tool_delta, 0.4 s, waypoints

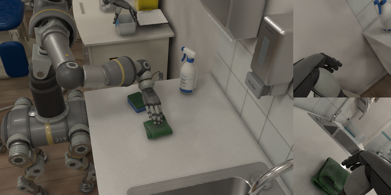R 45 873 916, 9 96 -28, 32 -29 -90, 81, tips 13 -10 103, 17 85 105, 3 88 105, -10 89 103, -23 85 87. L -98 689 1376, 0 100 0, -97 0 -24, 81, tips 13 10 103, 18 -89 104, 3 -89 105, -11 -90 102, -24 -88 86. Camera 917, 0 65 76, 100 -1 0

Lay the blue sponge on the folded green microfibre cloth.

R499486452524503485500t500500500i500503499m500500500r500500500l499502499 L500500500
